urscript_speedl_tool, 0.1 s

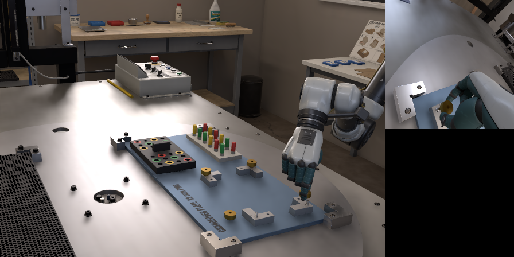R 265 474 958, 0 100 -1, -40 -1 -91, 9, tips 15 30 124, 16 64 125, 7 45 63, -10 42 56, -22 42 51. Base. Camera 533, 1 33 94, 100 -4 0

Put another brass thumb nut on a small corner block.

speedl(in_tool([0.007, -0.004, 0.006, 0.00, 0.00, 0.00]), a=5)
rq_move(255)
set_thumb([0.000, 0.000, 0.000])
set_index([0.000, 0.000, 0.000])
set_middle([0.000, 0.000, 0.000])
set_ring([0.000, 0.000, 0.000])
set_little([0.000, 0.000, 0.000])
set_base([0.000, 0.000, 0.00])
